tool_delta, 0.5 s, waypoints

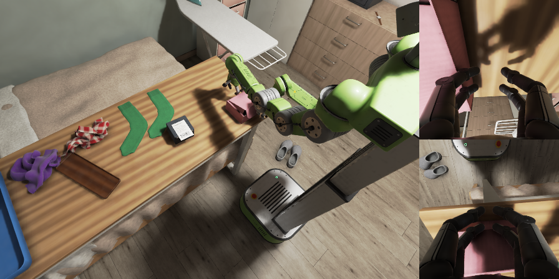R 367 992 804, -13 99 2, -79 -9 -61, 12, tips 18 -14 147, 18 14 147, -18 13 147, -18 -17 147. L 217 987 1000, 19 96 21, -60 -6 80, 37, tips 18 28 147, 18 -24 147, -18 -28 147, -18 28 147. Base. Camera 1057, 5 85 53, 100 -5 0

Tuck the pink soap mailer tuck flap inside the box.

R473503476500500500501t500500500i500500500m500502500r500505498 L500498501500500499512t500500500i500488500m500500500r500500500 B500500500
